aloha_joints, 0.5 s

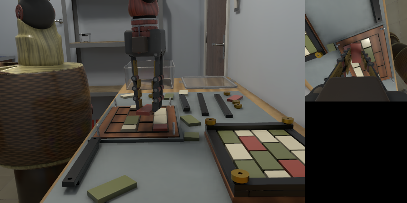R joints 58 15 33 95 0 36 68, 317 -461 96, 0 -2 -100, -81 58 -1, 35. Torso joints 255. Camera 140 -1132 268, 26 93 -24, 96 -28 -3
[1.013, 0.263, 0.579, 1.655, -0.008, 0.625, 1.185, 0.26, 0.255]

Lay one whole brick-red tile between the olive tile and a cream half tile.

[0.894, 0.093, 0.662, 1.880, 0.003, 0.496, 1.046, 0.17, 0.255]
